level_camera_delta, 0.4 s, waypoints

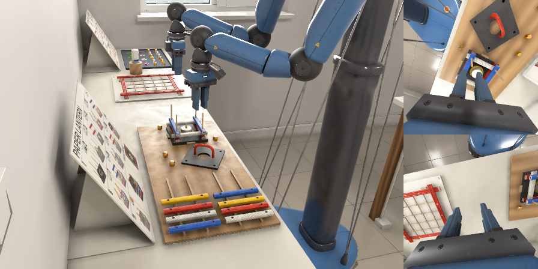R -88 443 1393, 0 100 0, 26 0 -97, 45. L 8 473 1110, 0 100 0, -85 0 -52, 22. Base. Camera 611, 1 47 88, 100 -3 0

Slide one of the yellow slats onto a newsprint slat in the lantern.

R500500500 L494507413500450500500 B500500500
